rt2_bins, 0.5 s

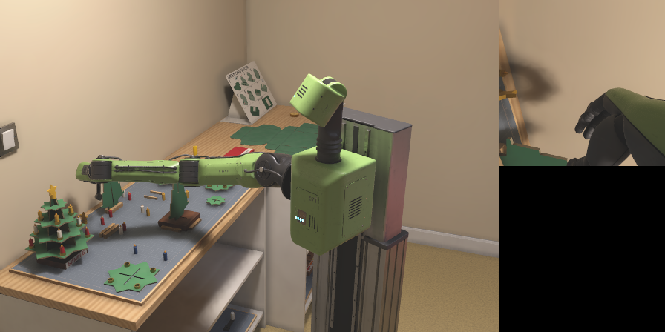R 304 -830 169, -66 -50 -56, 53 -84 13, 36, tips 15 22 125, 23 72 125, 7 72 125, -10 40 66. Base. Camera 1109 849 949, -62 -68 -38, -73 68 -1

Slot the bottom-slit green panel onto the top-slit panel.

0 127 128 121 128 128 128 160 128 128 128 128 128 128 128 128 128 128 128 128 128 128 128
